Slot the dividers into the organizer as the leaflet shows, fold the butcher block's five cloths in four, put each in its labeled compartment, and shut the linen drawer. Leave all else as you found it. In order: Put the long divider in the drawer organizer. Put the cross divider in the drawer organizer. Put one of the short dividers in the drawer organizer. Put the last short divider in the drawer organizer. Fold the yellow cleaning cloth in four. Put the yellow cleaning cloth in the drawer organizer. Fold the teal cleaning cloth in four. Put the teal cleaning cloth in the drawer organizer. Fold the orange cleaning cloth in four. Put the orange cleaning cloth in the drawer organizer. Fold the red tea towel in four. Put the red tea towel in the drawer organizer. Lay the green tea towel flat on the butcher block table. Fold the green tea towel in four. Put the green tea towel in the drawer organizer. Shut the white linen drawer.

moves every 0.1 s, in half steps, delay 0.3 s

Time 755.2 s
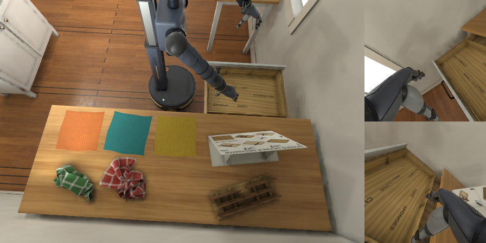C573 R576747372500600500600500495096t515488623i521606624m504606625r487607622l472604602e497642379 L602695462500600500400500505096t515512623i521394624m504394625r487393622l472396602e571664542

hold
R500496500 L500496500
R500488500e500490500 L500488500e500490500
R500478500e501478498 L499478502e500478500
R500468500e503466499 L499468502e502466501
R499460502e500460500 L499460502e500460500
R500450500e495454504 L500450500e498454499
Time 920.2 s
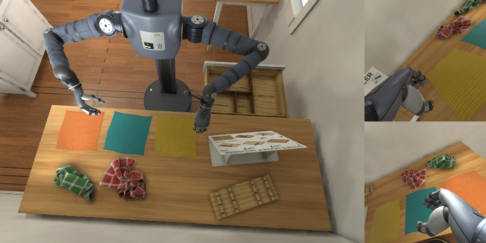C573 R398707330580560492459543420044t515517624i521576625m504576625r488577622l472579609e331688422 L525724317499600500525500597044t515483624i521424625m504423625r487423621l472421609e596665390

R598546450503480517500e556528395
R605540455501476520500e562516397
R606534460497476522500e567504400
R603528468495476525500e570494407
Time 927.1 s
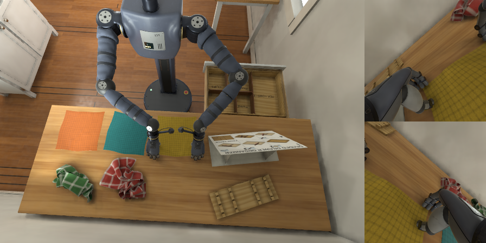C573 R467759284500600497495497400033t515521625i521570625m504570625r488570622l472573609e404693357 L522759283500600497506503600034t516479625i521429625m504429625r487429621l472428609e574680364

Rt500504500i500495500m500495500r500495500l500494500 Lt500494499i500505500m500505500r500504500l500505500
Rt500505500i500495500m500495500r500495500l500494500 Lt500494500i500505500m500505500r500504500l500505500
Rt500506500i500495500m500495500r500495500l501494500 Lt500496500i500505500m500505500r500504500l500505500
Ri500495500m500495500r500494500l501494500 Lt500496500i500505500m500505500r500504500l500505500
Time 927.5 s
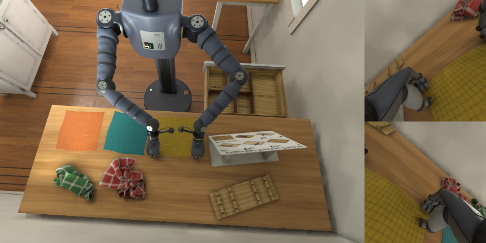C573 R467760284500600497495497400021t515527625i521564625m504564625r488564622l472566609e405693357 L522759283500600497505503600022t515472625i521436625m504436625r487434621l472434609e574680364

Rt500506500i500494500m500495500r500494500l500494500 Lt500495500i500505500m500505500r500504500l500505500
Rt500506500i500494500m500495500r500494500l500494500 Lt500495500i500505500m500505500r500504500l500505500
Rt500507500i500494500m500495500r500494500l500494500 Lt500495500i500506500m500505500r500504500l500505500
Rt500507499i500494499m500495500r500494500l500494500 Lt500494500i500506500m500505500r500504500l500505500
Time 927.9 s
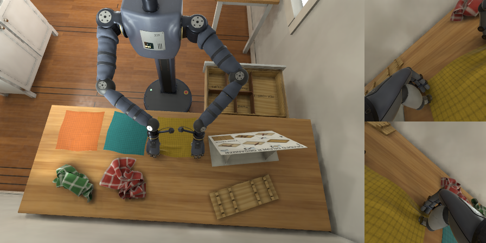C573 R467760284500600497495497400011t515532625i521558626m504558625r488558622l473559609e405693357 L522759283500600497505503600011t515468624i521442626m504442625r487439621l472441609e574681364

Rt500507499i500494499m500495500r500494500l500495500 Lt500494500i500506500m500506500r500505500l500505500
Rt500508500i500494499m500494500 Lt500494499i500507498m500506499r500505500l500505500
Rt500504499i500497499m500498499 Lt500492499m500506499r500505500
Rt502519493i499490496m500494497 Lt501489497m500503498r501507500
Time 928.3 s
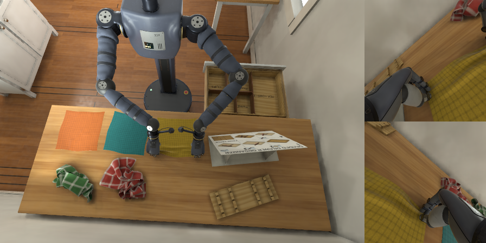C573 R467760284500600497495497400000t515537625i521552626m504553626r488550622l472551610e405693357 L522759283500600497506503600001t515463625i521447626m504447626r487444621l472447609e574681364

Rt504533484i497481492m501489494 Lt502475490i499510496m500507496
Rt506542477i497477489m501487493 Lt505462480i498518491m501511493
Lt505462478i497519490m501512493r500501500
Lt505464480i496520490
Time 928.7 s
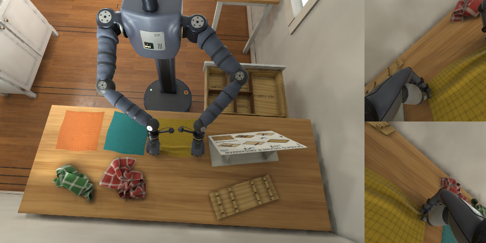C573 R467759284500600497495497400000t515539625i522551626m504551626r488547622l472549610e405693357 L522759283500600497506503600000t515459625i522452625m504449626r488452622l472451609e574681364

R498506503i497478489 L505508503t506467481m502513493
R497506505 L506506506m503512494
R497506505 L504506508t507467481
R497506508 L504506508
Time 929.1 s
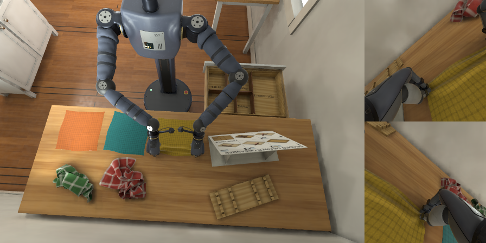C573 R467759284500600497495497400000t514539625i521550626m503551626r488547622l472549610e405693357 L522759283500600497506503600000t513453623i522451625m501450626r488453622l472451609e574681364

R496506509e494496498 L506508509
R497506508 L505508511m504513493
R497506508 L505508511i496519490
R497506508 L506508509
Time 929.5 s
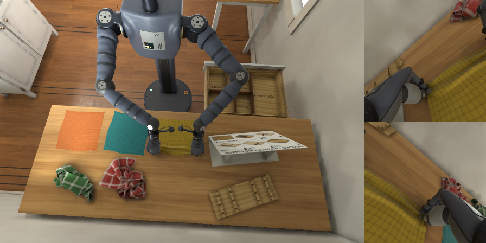C573 R467760285500600497495497400000t514539625i521550626m503551626r488547622l472549610e404693357 L522759284500600497506503600000t512452623i522452625m501449626r488453622l472451609e574681364

R497506508 L503504507t507474485
R497506508 L502504508
R498506506
Lt507475484
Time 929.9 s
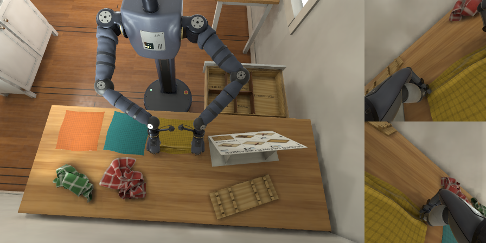C573 R467760287500600497495497400000t514539625i521550626m503550626r488547622l472549610e403693357 L522760286500600497506503600000t513446620i522455624m502452625r488453622l472451609e576681365

hold
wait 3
R498496503 L502494504e501488498
R498486506 L501484506
R500476507 L500474507
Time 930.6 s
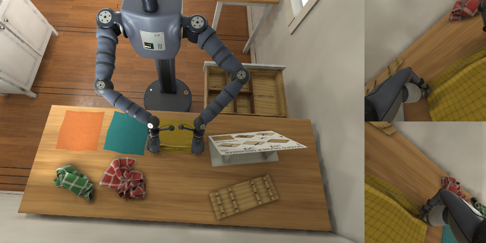C573 R467760287500600497495497400000t514539625i521550626m503550626r488547622l472549610e402693357 L522760287500600497506503600000t513446620i522454624m502452625r488453622l472451609e576681366

R502470508 L499470509
R499468512 L501468510
R500470514 L501470513
R502472516 L500472517
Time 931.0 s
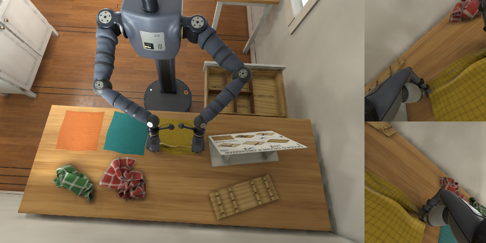C573 R467755289500600497495497400000t515540625i521550626m503550626r488547622l472549610e400691357 L522755288500600497505503600000t513445620i522454624m502452625r488453622l472451609e578678367

R502474516 L500474517t502511504i499496501m502497500r500496500l500496500
R500476517 L502476516
R500480514 L500480514t502508503i499498501m502499500
R499488509 L499488509t502494497i500507498m501504498
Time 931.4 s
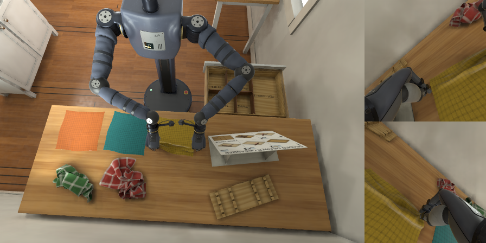C573 R467750291500600497495497400000t515540625i521550626m503550625r488547622l472549610e398689356 L523750291500600497505503600000t513446620i522454624m502452625r488453622l472451609e580676369

Lt501498498i500505499m501503499
Lt500506500i501500500m500501499
Lt499510502i500497501m500499500
L500500500t498508501i501497501m500499500
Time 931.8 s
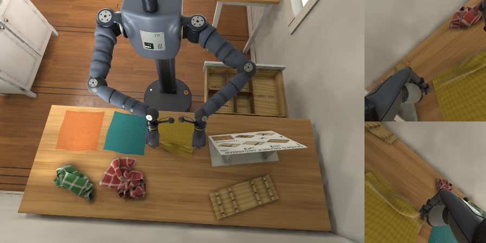C573 R467746294500600497495497400000t515540625i521550626m503550625r488547622l472549610e396687356 L523746293500600497505503600000t514446621i523452625m503450626r488449622l472447609e582674371

R502500501 Lt498505501i501498501m500499501
Re501494498 L498502499t498508501i502495501m500497501r500497500l500498501
L494506494500504500500t497519503i502485503m499489502r499488501l498490501
L491510489500506500500t497530503i503477505m499481503r500483501l499485501
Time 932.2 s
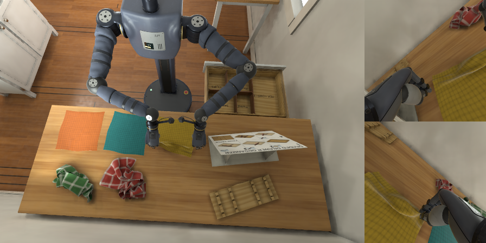C573 R467746294500600497495497400000t515540625i521550626m503550625r488547622l472549610e396687356 L523746293500600497505503600000t514449619i523452625m503451625r488449622l472447609e582674370

L490512486500506500500t496532503i503476505m499480502r500481500l500485500
L490512486500506500500t499518500i501484501m501487499l501489499
L489512488500508500500t501507500i499493498m501492498r500493499l501492499
L489512488500508500500t502502501i498497498l501494499
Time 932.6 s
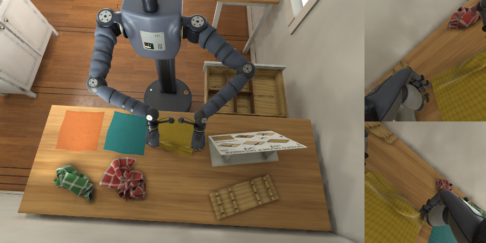C573 R467747294500600497495497400000t515540625i521550626m503550625r488547622l472549610e396686356 L521748291500600497508503600018t511469622i526435629m502437627r487436622l471435610e581675369

L492510487500508500500i498498498
L490510486500506500500t502499501i497499498
L490512486500506500500t502499501
L490512486500508500500i498501499
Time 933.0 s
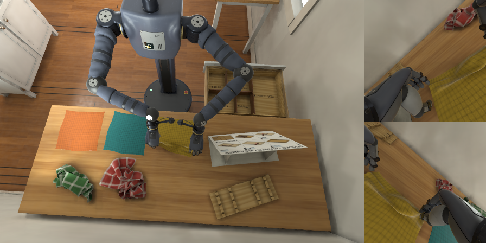C573 R467747294500600497495497400000t515540625i521550626m503550625r488547622l472549610e396686356 L519751288500600498515502599040t512481622i525426628m503427625r487426621l473424609e578676367

L490510486499508502500e488498489
L491512489499506502500
L491512489500506500500t501499501i499501499m501500500
L492514490500506500500
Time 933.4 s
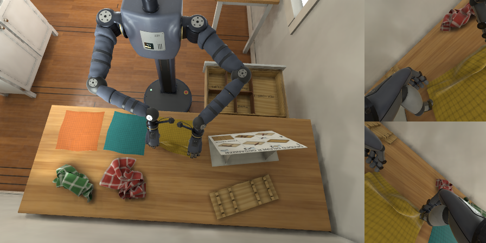C573 R467747294500600497495497400000t515540625i521550626m503550625r488547622l472549610e396686356 L517753285500600498519502598039t514480623i522426626m503426625r487426621l473424609e576677365

L494514491498504499500
L496518495
L497518498500502500500
L499514497
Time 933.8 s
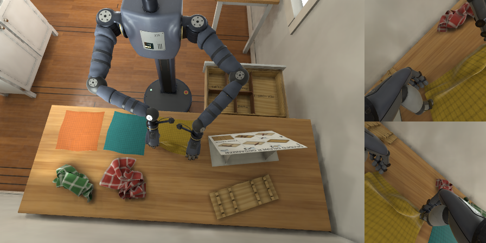C573 R467747294500600497495497400000t515540625i521550626m503550625r488547622l472549610e396686356 L515756283499600498523502597038t515480624i521427625m504426625r487426621l473424609e573677363

L501510498
L500508500
hold
hold
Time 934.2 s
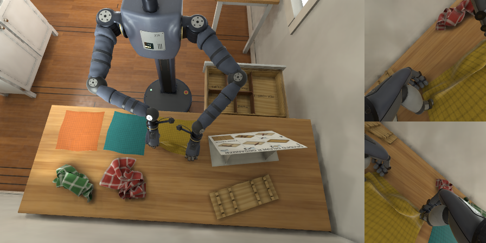C573 R467747294500600497495497400000t515540625i521550626m503550625r488547622l472549610e396686356 L515759282499600498525502597038t515479624i521427625m504426625r487426621l473424609e571679362

hold
Lt500496500i500505500m500505500r500505500l500506500
hold
Lt500496500i500505500m500505500
Lt500496500i500505500m500505500r500505500l500505500
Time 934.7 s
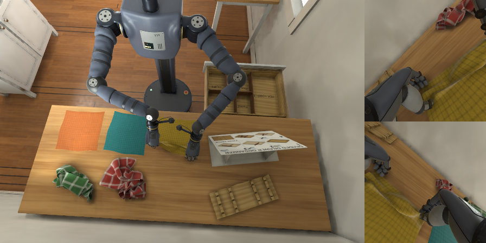C573 R467746294500600497495497400000t515540625i521550626m503549625r488547622l472549610e396686356 L515759282499600498525503597037t515479624i521428625m504427626r487427621l473425609e571680362

Lt500496500i500505500m500505500l500505500
Lt501496500i500505500m500505500r500505500l500505500
Lt501495500i500505500m500506500r500505500l500505500
Lt501495500i500505500m500505500r500505500l500504500
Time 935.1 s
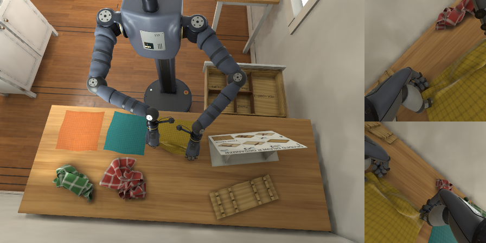C573 R467746294500600497495497400000t515540625i521550626m503549625r488547622l472549610e396686356 L515759282499600498525502597027t514476624i521434625m504433626r487433621l473431609e571680362

Lt500495500i500505500m500506500r500505500l500505500
Lt500495500i500505500m500506500r500505500l500504500
Lt500495500i500506500m500506500r500505500l500504500
Lt500495500i500506500m500506500r500505500l500505500
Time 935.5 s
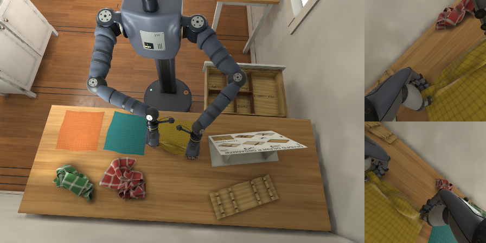C573 R467746294500600497495497400000t515540625i521550626m503549625r488547622l472549610e396686356 L515759282499600498525503597016t515471624i521440626m504440626r487439621l473437609e571680362

Lt500495500i500506500m500506500r500505500
Lt500494500i500506499m500506500r500505500l500505500
Lt500494500i500506499m500505500r500505500l500505500
Lt500493499r500505500l500505500
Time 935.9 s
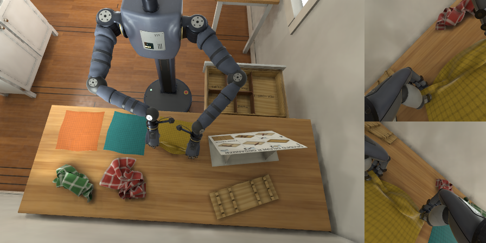C573 R467746294500600497495497400000t515540625i521550626m503549625r488547622l472549610e396686356 L515759282499600497525503597004t515466625i521446626m504447626r487445622l473443609e571680362

Lm500503498r500504500l500505500
Lt501488497i499507498m500505498l500503500
Lt501484495i499508497m500505497
hold
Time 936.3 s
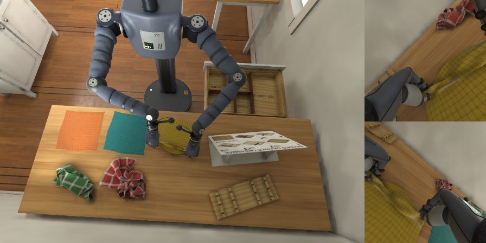C573 R467746294500600497495497400000t515540625i521550626m503549625r488547622l472549610e396686356 L515759282499600497525503597000t515465626i521450626m504451627r487451622l472449609e571680362

hold
Lm501505498
hold
hold
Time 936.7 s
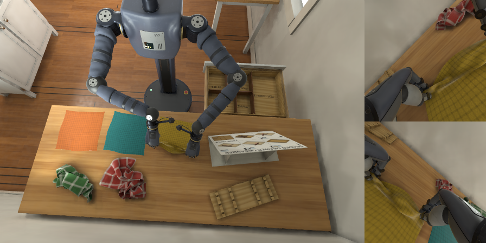C573 R467746294500600497495497400000t515540625i521550626m503549625r488547622l472549610e396686356 L515759282499600497525503597000t515464625i521450626m504452626r487453622l472451609e571680362

hold
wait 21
R498498506 L501494503
R498494513t504534483i498481491m502491495 L504484505t501484494i499509496
R497492519t504530487i498483493m502492496 L506474509t501483494i499510496m500505497
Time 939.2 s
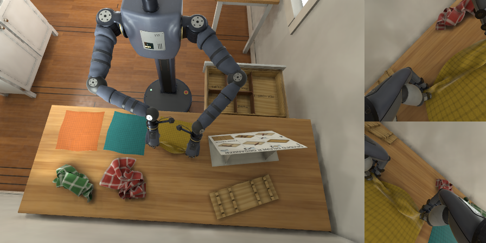C573 R467746294500600497495497400000t515540625i521550626m503549625r488547622l472549610e396686356 L515759282499600497525503597000t516463625i522450626m504452626r487453622l472451609e571680362

R498490525t503527489i498485494m501493497 L507468514
R497490527500502500500t502524491i499486495m500493497 L509466518
R497492527500504500500t502523491i499488495m500494497 L512468522
R499494526500506500500t502521492 L511470527
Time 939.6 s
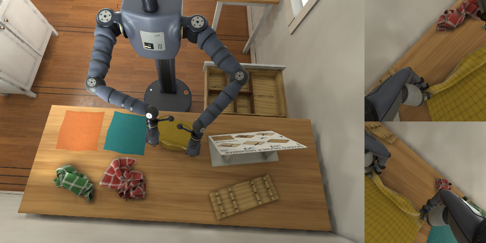C573 R467745297500600497495497400000t515539625i521550626m505550626r488547622l472549610e395686356 L516756284499600498524503597000t516463625i522450626m504452626r487453622l472451609e573678363

R501496527500506500500i498489496 L512474529500498500500
R501496527500508500500t502520493 L512482532e523484520
R501498527500510500500 L512486537500496500500
R501500527502510501500t502519493e503500499 L510488538500494500500
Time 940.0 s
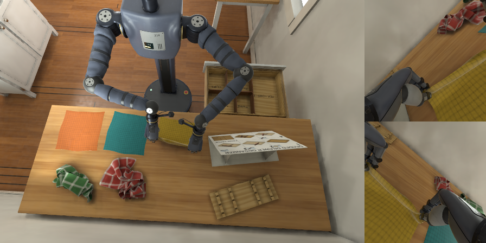C573 R466744303500600497491497400000t514539625i520551626m504550626r488547622l472549610e393686357 L518749289499600497524503597000t516462625i523450626m503453625r487453622l472451609e578675367

R502500526502510501500i500489496m500495497e506498499 L510492538
R503500521500508500500e506498499 L509494533502496501500
R502502518500506500500 L508496524502496501500
Rt502518494 L504498515
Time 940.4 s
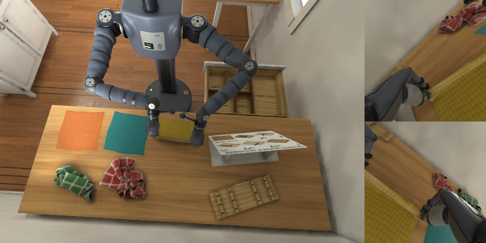C573 R467743309500600497484497401000t515539626i521551626m504550626r488547622l472549610e393687357 L520746297499600497521503598000t516462625i523450626m503453625r487453622l472451609e584673373

L501500506
hold
hold
hold
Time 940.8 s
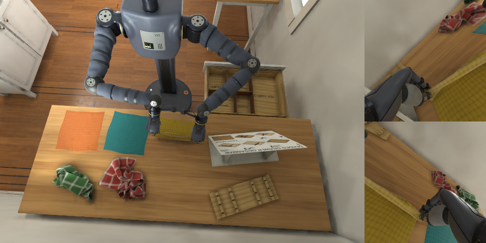C573 R467743311500600497481497402000t515539626i522551626m504550626r488547622l472549610e393687357 L522745301499600497519503598000t516462625i523450626m503453625r487453622l472451609e586672375

hold
hold
R499500502
hold
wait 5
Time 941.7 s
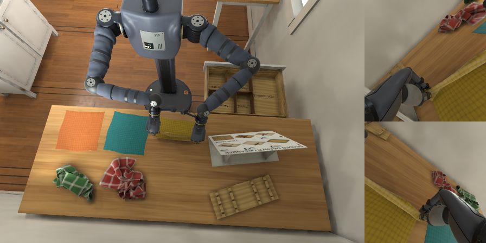C573 R467744311500600497481497402000t515539626i522551626m504550626r488547622l472549610e393687357 L521745301499600497519503598000t516462625i523450626m503453625r487453622l472451609e586672375

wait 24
R502502508 L503502509
R504504519 L504504519
R507508529 L507506529
R507510533 L507508533
R507512536499500502500 L507510536498500499500
R509512537497500501500 L507510536
R508512534494500501500 L508510532494498501500
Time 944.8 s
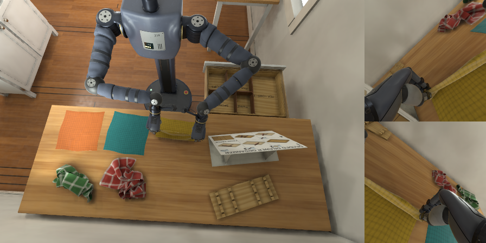C573 R468745316500600497481497402000t515539626i522551626m504550626r488547622l472549610e394689357 L523746305499600497519503598000t516462625i523450626m503453625r487453622l472451609e589673379

R506514531493500503500 L507510529492498502500
R505514525491498503500e507506500 L505512525489498502500
R503514521489498502500e507506500 L504512519487500501500
R502516518486498503500e507506500 L503514517487498501500
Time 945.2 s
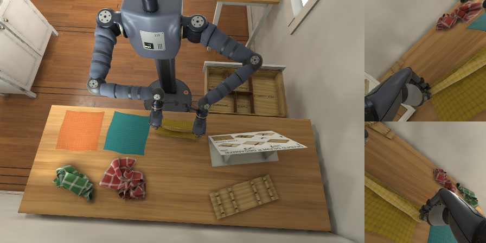C573 R470747322499600495481495402000t515539626i522551626m504550626r488547622l472549610e395691358 L524748312499600495519505598000t516462625i523450626m503453625r487453622l472451609e591674383

R503516517484498502500e511512502 L503512514486498503500
R503516517484498502500 L503512514485498504500
R503516517486498503500 L503512514483498503500
R503516517485498504500 L502514516484498502500
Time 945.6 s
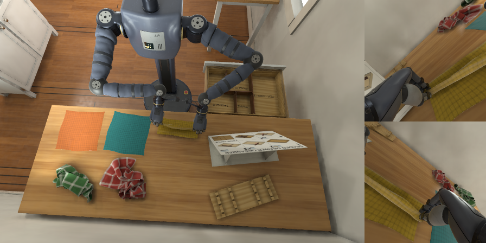C573 R471750327497599486483486403000t515539626i522551626m504550626r488547622l472549610e396693358 L525751316498599486517514598000t516462625i523450626m503453625r487453622l472451609e594677387

R503516517483498503500i498490496 L503512514486498503500
R503514517484498502500 L502512511486498503500
R503512514489498502500 L501510513487498501500
R501510510492498502500 L501508510490498501500
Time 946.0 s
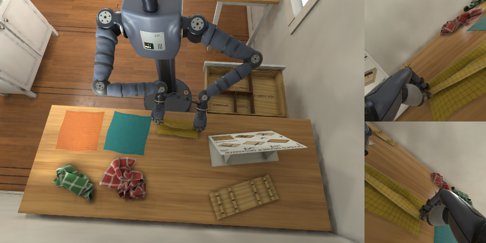C573 R471753330496597475484475405000t515539626i522551626m504550626r488547622l472549610e399696358 L525754318496597475516525595000t516462625i523450626m503453625r487453622l472451609e595680391

R500508507492498502500 L500506507492500502500
R500506507 L501504506493500503500
R501506506496500499500 L501504506
R501504503497500501500
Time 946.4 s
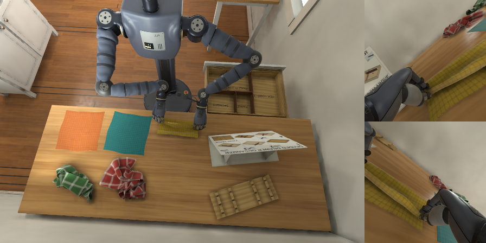C573 R472756332495594466486466407000t515539626i521550625m504550626r488547622l472549610e401698359 L526756321496594466514534593000t516462625i523450626m503453625r487453622l472451609e596683393

hold
hold
hold
Rt502515495i499493498m500498499r500503500l499502500 Lt500487495i498507497m501501499r500498500l499498501
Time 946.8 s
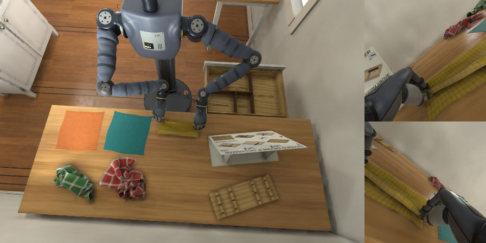C573 R472757333495593463487462408000t515539626i521550625m504550626r488547622l472549610e402700360 L526756321494593463513537592000t516462625i523450626m503453625r487453622l472451609e596684394

Rt501501498i500506501m500509500r499511501l498510501 Lt499500499i499494501m500489501r500492500l498489502
Rt500484499i500519501m500522501r499521501l499523501 Lt499515500i500480501m500477501r499473502l498478501
Rt500478499i500522500m501523500r500523500l500524500 Lt499521500i499478501m500474502r499474500l500476500
Rt500479499m501516499r501515499 Li499482499m501484499r501481499l501484499
Rt500489500i500511499m500508499r501509499l502508499 Li499489499m500491499r501492499l501492499
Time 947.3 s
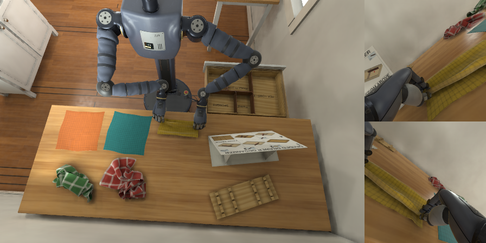C573 R472757333495593463487462408000t515539625i521554626m503554626r487554622l471555610e402700360 L526756321494593464513537592000t516462624i522447626m504447625r487448622l471445611e596684394

Rr500506499l502505499 Li499495499m500496499r501497500l501495499
Rl501503499 L500500500
Rm500501500
hold
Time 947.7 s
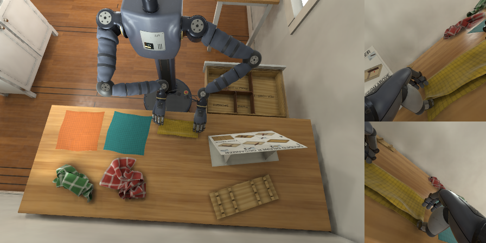C573 R472757333495593463487462408041t515518624i521575626m504575625r488573622l472576610e402699360 L526756321494593464513537592042t515482625i521425626m504426625r487424622l471424610e596684394

hold
R501500503t501498500
R499500504 L501498503
R501500506 L500498507
R500498507 L500496507
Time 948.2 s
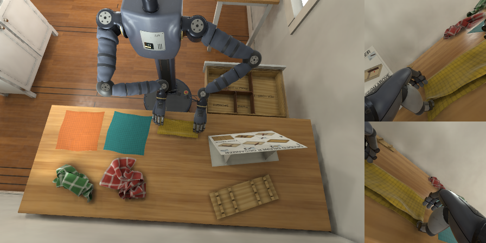C573 R472757333495593463487463408043t515518625i521576626m504576625r487577621l472579609e402699360 L526756321494593464513537592044t515483625i521424626m504424625r488423622l472421609e596684394

R500496507t500498500 L500496507
R500496507e504494498 L500496507498500499500
R500496507t499500500 L501496510
R501494510 L501496510
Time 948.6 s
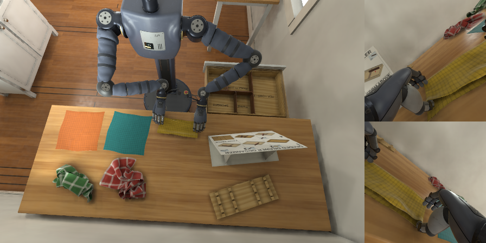C573 R472757335495593463487463408044t516517625i521576626m504576625r487577621l472579609e402700360 L526756323494593463513537592044t515483625i521424626m504424625r488423622l472421609e596683395

R501494513t500501500 L499494512
R501492513t500501500 L499492512
R501490510 L501490513
R501486510 L502486511
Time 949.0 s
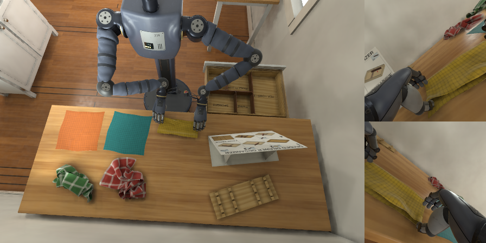C573 R472756336495593463487462408045t515516625i521576626m504576625r487577621l472579609e402699359 L526755324495593463513538592044t515483625i521424626m504424625r488423622l472421609e597683396

R501482510 L501482510
R501478510 L499478509
R500474507 L500474507
R499470504 L501470503
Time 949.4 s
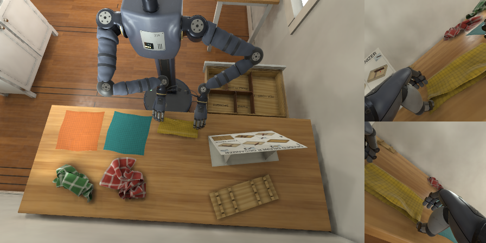C573 R473753339495593463487462408044t515517625i521576626m504576625r487577621l472579609e403699359 L526752327495593463513537592044t515483625i521424626m504424625r488423622l472421609e598681399

R499470502e500482493 L500468500
R500476500e502484494 L500476500
Re502492497 L500488500
hold
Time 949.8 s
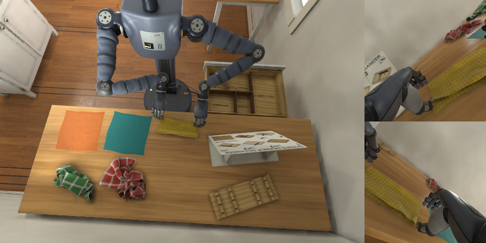C573 R472747340495593463487462408044t515517625i521576626m504576625r487577621l472579609e402696358 L526746328495593463513538592044t515483625i521424626m504424625r488423622l472421609e599679401

R500500500
hold
L498500499502500501500t500493500i500506500m500505500r500505500l500504500
L498502496504500501500
L497504491508500498500t500494500i500506500m500505500r500505500l500504500e497492483
